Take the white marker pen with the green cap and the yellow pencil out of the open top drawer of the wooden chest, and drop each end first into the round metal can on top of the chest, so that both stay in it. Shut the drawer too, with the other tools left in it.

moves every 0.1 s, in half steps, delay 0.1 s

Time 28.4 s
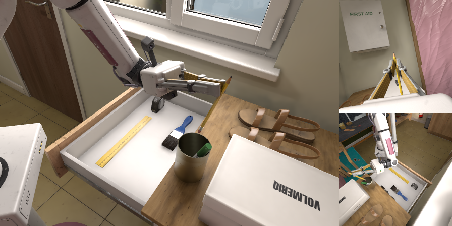C540 R526552340566469432428500430006

R499520501
R499544501
R499568504
R496578504
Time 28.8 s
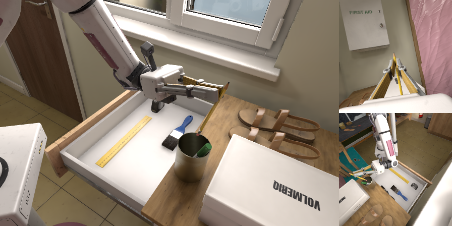C540 R526557340566469432428500430006

R496582504
R496582504
R497576503
R497568503
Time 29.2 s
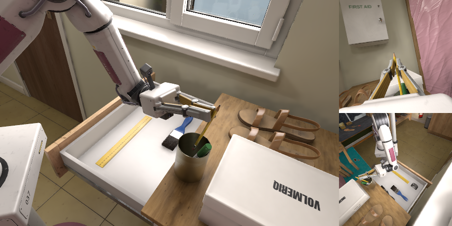C540 R525571341566469432428500430006

R497552503
R499536501500500500526
R499520501
hold
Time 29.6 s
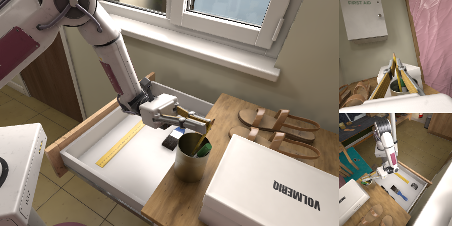C540 R525580341566469432428500430006

hold
hold
hold
hold
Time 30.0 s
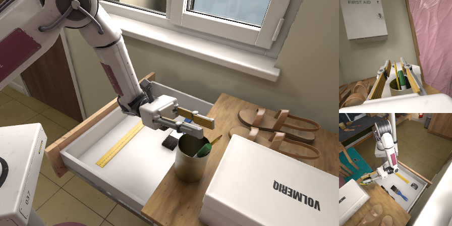C540 R525581341566469432428500430032

hold
hold
R484494513
R466488528501500501500
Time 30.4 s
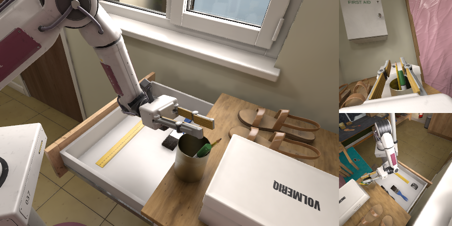C540 R525581341566469432428500430032

R439486549503498503500
R420492562506498509468
R402500571510496513500
R395510576515494519500
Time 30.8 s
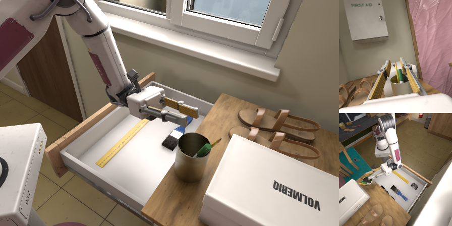C540 R514579350568473432429499429032

R389516575518494521500
R389522575520494526500
R391528574521494527500
R391532574522492528500
